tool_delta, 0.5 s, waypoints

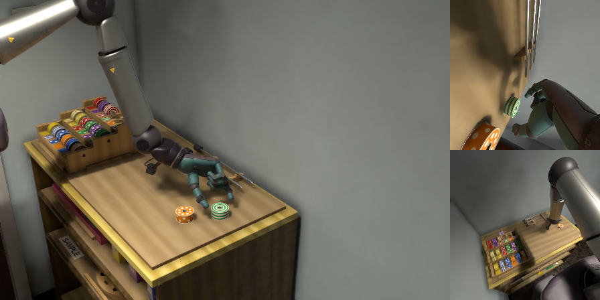R -16 732 1129, 47 57 -67, 79 7 61, 43, tips 15 7 124, 15 86 125, 6 44 74, -10 41 66, -21 39 59. Base. Camera 784, 0 46 89, 100 0 0

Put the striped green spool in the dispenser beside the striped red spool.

R520502514500500500491t500506500i500493500m500500500r500500500l500500500 B500500500
